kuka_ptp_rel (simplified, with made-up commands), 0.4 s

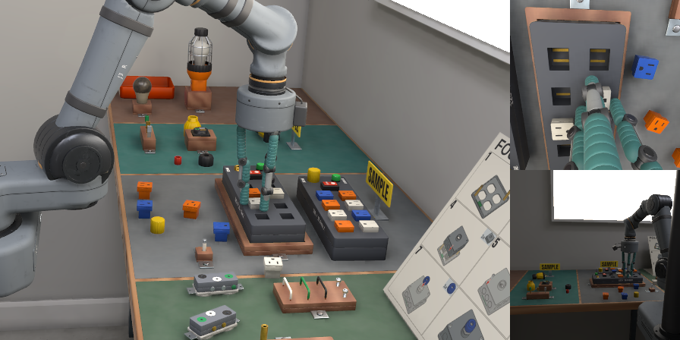R joints -9 -6 15 105 -19 70 40, 534 108 885, 0 1 -100, -71 -71 -1, 32. Torso joints 621. Base. Camera 229 -1182 1425, 21 91 -34, 98 -20 7

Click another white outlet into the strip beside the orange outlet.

PTP_REL {A1 -0.30, A2 0.30, A3 2.51, A4 1.45, A5 1.30, A6 -4.54, A7 1.64}
GRIP(20.5)
